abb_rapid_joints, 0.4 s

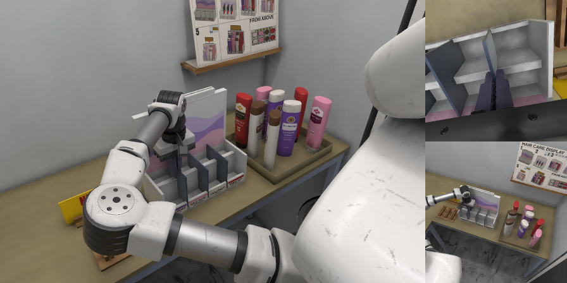R joints -44 105 85 104 75 89 131, 726 -83 124, 3 -1 -100, 20 98 -1, 3. Torso joints 607. Base. Camera 181 352 701, 56 -61 -57, -74 -68 0
MoveAbsJ [-44.2,104.9,85.2,104.1,75.4,89.5,130.6], vmax, fine, tool0;
g_MoveTo 3.3;
Set_torso [606.6];
Set_base [0.0,0.0,0.0];

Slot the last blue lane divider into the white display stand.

MoveAbsJ [-44.2,104.1,86.2,104.6,76.5,88.6,130.3], vmax, fine, tool0;
g_MoveTo 4.5;
